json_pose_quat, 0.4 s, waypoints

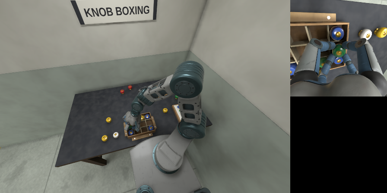R 322 158 58, 1 30 -95, 74 64 21, 35, tips 0 -25 157, 27 0 157, 0 28 157, -27 0 157. Base. Camera 13 140 742, 61 -19 -77, -30 -95 0
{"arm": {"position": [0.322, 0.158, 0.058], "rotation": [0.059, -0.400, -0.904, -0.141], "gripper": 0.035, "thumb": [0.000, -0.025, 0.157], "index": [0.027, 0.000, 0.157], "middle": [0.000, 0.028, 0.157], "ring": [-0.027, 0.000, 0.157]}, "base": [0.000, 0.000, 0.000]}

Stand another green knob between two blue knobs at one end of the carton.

{"arm": {"position": [0.322, 0.158, 0.056], "rotation": [0.059, -0.400, -0.904, -0.142], "gripper": 0.047, "thumb": [0.000, -0.032, 0.157], "index": [0.033, 0.000, 0.158], "middle": [0.000, 0.034, 0.158], "ring": [-0.033, 0.000, 0.158]}}
